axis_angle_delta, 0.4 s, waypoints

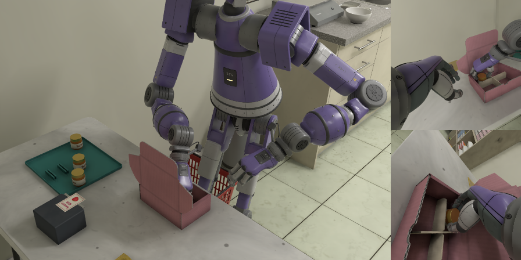R 440 33 56, 29 -21 -93, 59 80 0, 43, tips 16 17 124, 24 75 125, 6 76 125, -10 43 55. L 361 206 176, 15 -43 -89, -92 27 -29, 25, tips 15 -27 124, 23 -67 125, 6 -67 125, -10 -40 66. Base. Camera 1358 671 1054, -72 -44 -54, -54 84 2

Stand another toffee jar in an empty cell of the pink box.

right position: -0.1 0.0 1.4; gripper: 4.5; thumb: -0.1 0.0 0.0; index: 0.0 0.2 0.0; middle: 0.0 0.1 0.0; ring: 0.0 -0.3 0.8
left gripper: 2.5; thumb: 0.0 0.0 0.0; index: 0.0 0.0 0.0; middle: 0.0 0.0 0.0; ring: 0.0 0.1 -0.1
base: 0.0 0.0 0.0
